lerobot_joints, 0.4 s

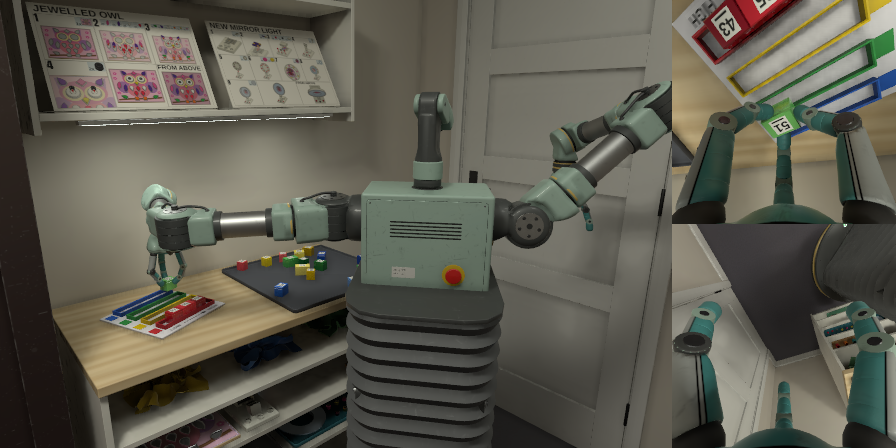R joints -8 133 10 121 -75 81 98, 347 -362 238, 0 0 -100, 0 100 0, 142, tips 0 -82 147, 71 41 147, -71 41 147. L joints 97 113 -92 80 -132 115 92, 144 742 79, -1 0 -100, -96 29 1, 28, tips 0 21 146, 20 -11 146, -19 -11 146. Torso joints 289. Base. Camera -1050 -6 584, 95 19 -25, 20 -98 -1
{"right_j1.pos": -8.3, "right_j2.pos": 133.2, "right_j3.pos": 9.7, "right_j4.pos": 121.4, "right_j5.pos": -75.3, "right_j6.pos": 80.7, "right_j7.pos": 97.9, "right_grip.pos": 100, "right_thumb_x.pos": 0.0, "right_thumb_y.pos": -81.8, "right_thumb_z.pos": 146.7, "right_index_x.pos": 70.7, "right_index_y.pos": 40.8, "right_index_z.pos": 146.7, "right_middle_x.pos": -70.7, "right_middle_y.pos": 40.8, "right_middle_z.pos": 146.7, "left_j1.pos": 96.8, "left_j2.pos": 112.8, "left_j3.pos": -91.9, "left_j4.pos": 79.9, "left_j5.pos": -131.8, "left_j6.pos": 115.2, "left_j7.pos": 92.1, "left_grip.pos": 20, "left_thumb_x.pos": 0.0, "left_thumb_y.pos": 21.0, "left_thumb_z.pos": 145.9, "left_index_x.pos": 19.7, "left_index_y.pos": -10.9, "left_index_z.pos": 146.1, "left_middle_x.pos": -19.5, "left_middle_y.pos": -11.4, "left_middle_z.pos": 146.2, "t1.pos": 289.4, "forward.pos": 0.0, "left.pos": 0.0, "turn_left.pos": 0.0}

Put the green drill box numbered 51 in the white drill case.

{"right_j1.pos": -8.3, "right_j2.pos": 133.2, "right_j3.pos": 9.7, "right_j4.pos": 121.4, "right_j5.pos": -75.3, "right_j6.pos": 80.7, "right_j7.pos": 97.9, "right_grip.pos": 100, "right_thumb_x.pos": 0.0, "right_thumb_y.pos": -81.8, "right_thumb_z.pos": 146.7, "right_index_x.pos": 70.7, "right_index_y.pos": 40.8, "right_index_z.pos": 146.8, "right_middle_x.pos": -70.7, "right_middle_y.pos": 40.8, "right_middle_z.pos": 146.8, "left_j1.pos": 100.0, "left_j2.pos": 113.8, "left_j3.pos": -96.4, "left_j4.pos": 80.4, "left_j5.pos": -130.4, "left_j6.pos": 111.0, "left_j7.pos": 94.6, "left_grip.pos": 9, "left_thumb_x.pos": 0.0, "left_thumb_y.pos": 13.7, "left_thumb_z.pos": 143.1, "left_index_x.pos": 7.7, "left_index_y.pos": -6.9, "left_index_z.pos": 142.1, "left_middle_x.pos": -7.7, "left_middle_y.pos": -6.1, "left_middle_z.pos": 141.2, "t1.pos": 289.4, "forward.pos": 0.0, "left.pos": 0.0, "turn_left.pos": 0.0}
